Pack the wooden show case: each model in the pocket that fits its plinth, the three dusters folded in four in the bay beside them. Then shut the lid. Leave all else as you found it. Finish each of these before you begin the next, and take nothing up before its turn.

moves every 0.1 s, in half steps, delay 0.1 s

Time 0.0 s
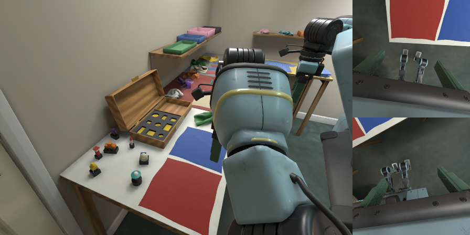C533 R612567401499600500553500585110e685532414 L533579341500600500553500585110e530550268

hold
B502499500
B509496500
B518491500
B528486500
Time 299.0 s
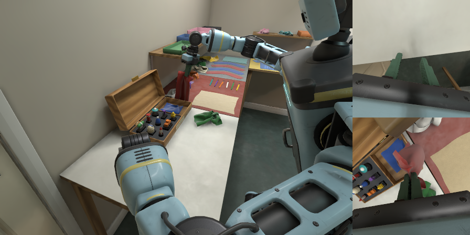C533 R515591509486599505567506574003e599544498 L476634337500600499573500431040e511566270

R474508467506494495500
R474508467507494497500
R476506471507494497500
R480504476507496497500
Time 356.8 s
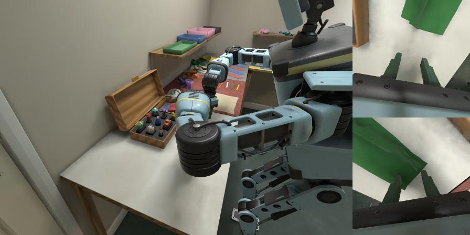C533 R546634464500600500460500592043e588561527 L519628399500600500594500465043e515564322

R506504499500534500500 L496492478
R506504499501536498500 L496494478
R506504499501536498500 L496494478
R507506497500536500500 L496494478
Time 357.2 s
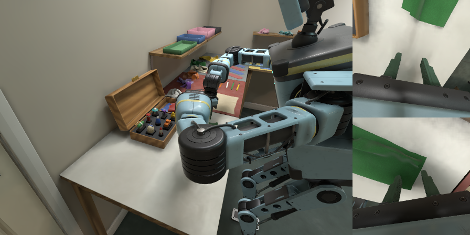C533 R547634464500600501485499599043e588563527 L518626394500600500594500465043e516563317

R506506499500536500500 L497492481
R506506499500534500500 L497492476
R506508499500532500500 L495492469
R508512499500530500500e503504502 L494492457
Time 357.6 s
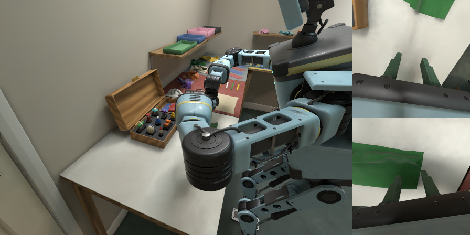C533 R548636463500600500512500599043e589565528 L517625389500600500594500465043e519562311

R510518497500528500500 L495492445
R507520497500524500500 L494492439
R504522498498522499500 L494492442
R500518500500520500500 L494494452
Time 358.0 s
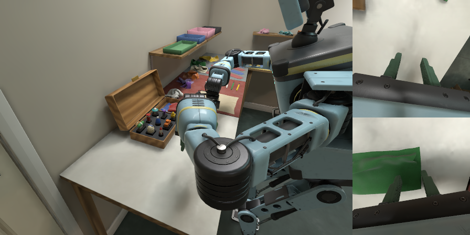C533 R550640463500600500531500595043e590567527 L516623377500600500594500465043e525560300

R500516500500516500500 L495494462
R500510500500510500500 L497496473
R500504500500506500500
hold
